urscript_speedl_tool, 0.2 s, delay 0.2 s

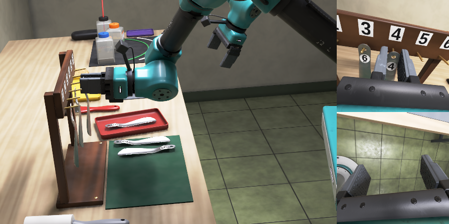R 134 548 1719, -45 87 18, -31 -34 89, 94. L -232 473 1304, -100 -6 -7, -7 0 100, 22. Camera 1512, -2 40 92, 100 6 0

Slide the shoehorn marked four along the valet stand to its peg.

speedl(in_tool([0.000, 0.000, 0.000, 0.00, 0.00, 0.00]), a=5) # right
rq_move(0) # right
speedl(in_tool([-0.008, 0.000, 0.028, 0.00, 0.00, 0.00]), a=5) # left
rq_move(254) # left
